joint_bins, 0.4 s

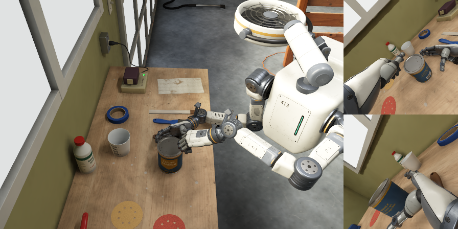R joints -14 -5 52 104 94 -53 1, 385 -346 75, 79 61 -5, 61 -79 0, 96, tips 15 -32 111, 21 125 111, 4 126 112, -13 126 109, -30 121 88. L joints 90 4 -85 91 64 -55 37, 426 -197 195, 9 -15 -99, -53 83 -17, 0, tips 64 -96 80, 23 -58 88, 5 -59 92, -13 -55 87, -29 -51 76. Torso joints 628. Camera 988 301 1119, -48 -53 -70, -74 67 0

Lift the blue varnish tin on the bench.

122 134 102 133 127 155 132 255 128 130 129 128 125 130 128 127 128 128 126 130 129 126 130 128 128 128 128 128 128 128 0 128 128 128 128 128 128 128 128 128 128 128 128 128 128 128 128
